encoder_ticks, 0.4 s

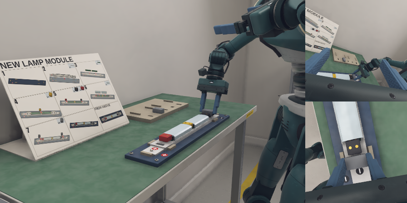R joints 40 48 -76 131 -137 73 19, 313 -95 899, 18 30 -94, 86 -51 1, 43. L joints -7 30 53 134 -61 84 -11, 311 283 1226, 53 -84 -7, -77 -51 38, 110. Torso joints 485. Base. Camera 484 1054 1197, 4 -97 -23, -100 -4 0
2508,2596,1184,3540,489,2879,2269,43,1963,2393,2647,3572,1355,2999,1927,110,485,0,0,2048

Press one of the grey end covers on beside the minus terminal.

2496,2593,1177,3523,475,2862,2263,33,1963,2393,2646,3571,1355,2999,1927,110,485,0,0,2048
